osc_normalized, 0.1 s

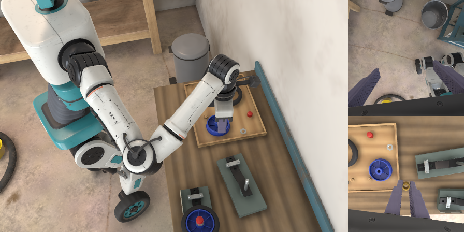R 315 -520 157, 1 2 -100, -60 -80 -2, 16. L 319 315 253, 0 0 -100, 0 -100 0, 128. Base. Camera -67 -951 994, 27 53 -80, 81 -57 -10

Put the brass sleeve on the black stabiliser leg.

[-0.037, -0.142, 0.004, 0.003, 0.004, -0.077, 0.84, 0.000, 0.000, 0.000, 0.000, 0.000, 0.000, -1.00, 0.000, 0.000, 0.000]
